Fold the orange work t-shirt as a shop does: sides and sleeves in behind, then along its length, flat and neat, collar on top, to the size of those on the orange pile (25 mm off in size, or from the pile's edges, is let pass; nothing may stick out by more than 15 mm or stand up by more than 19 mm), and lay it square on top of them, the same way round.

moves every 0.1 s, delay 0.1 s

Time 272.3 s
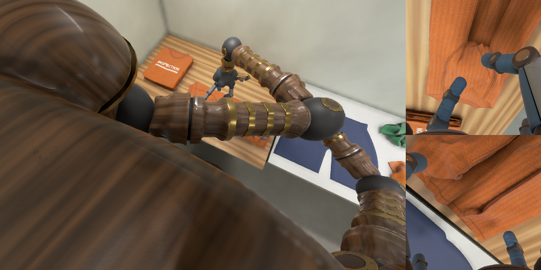C570 R598696336499600500535500594165t500407679i646500657m500592679r354500657e641619242 L528672381500600500553500415039t500530679i646500658m500471679r354500658e567577287 E538570

R499488495500489500500t500507500m500489500
R499488494500488500500t500508500m500489500
R499488494500487500500t500508500m500489500
R499487493500487500500t500507500m500489500
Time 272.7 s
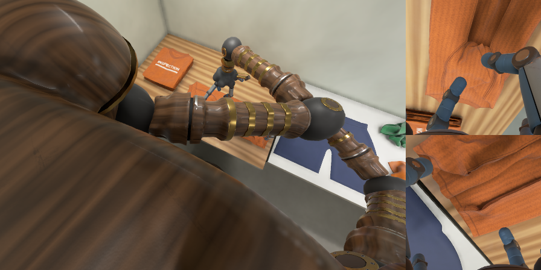C570 R598691334499600500519500598143t500415679i646500657m500578679r354500657e644615241 L528672381500600500553500415039t500530679i646500658m500471679r354500658e567577288 E538570

R500487492500487500500t500507500m500489500e509485499
R500487492500486500500t500508500m500488500e509485499
R500488492500486500500t500508500m500488500
R500493494499492500500t500509500m500488500
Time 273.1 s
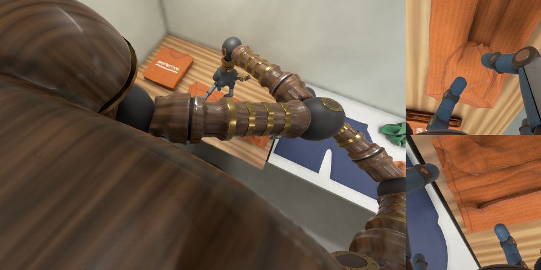C570 R598686331500600500497500600120t500425679i646500657m500565679r354500657e648609240 L528672381500600500553500415039t500530679i646500658m500471679r354500658e567577288 E538570

Rt500511500m500487500
R499499500500500500500t500512499m500487499
Rt500512499m500487499
Rt500512500m500487500
